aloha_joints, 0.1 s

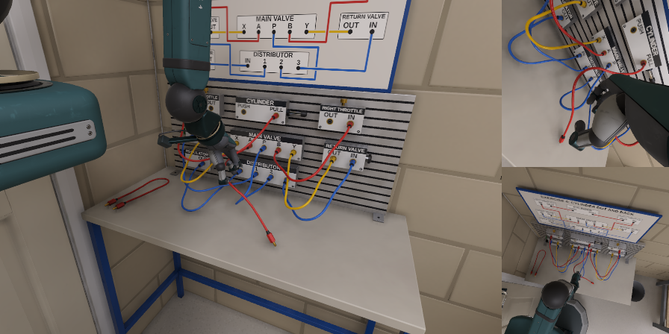R joints 10 47 138 -45 -29, 449 -74 173, 5 -30 -95, 98 21 -2, 23, tips 17 20 107, 16 73 107, 7 43 74. Torso joints 787. Camera -59 -391 466, 81 43 -39, 47 -88 2
[0.180, 0.822, 2.417, -0.786, -0.505, 0.24, 0.017, 0.020, 0.107, 0.016, 0.073, 0.107, 0.007, 0.043, 0.074, 0.787]

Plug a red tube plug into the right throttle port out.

[0.209, 0.864, 2.450, -0.890, -0.423, 0.22, 0.017, 0.021, 0.107, 0.016, 0.072, 0.107, 0.006, 0.043, 0.074, 0.787]
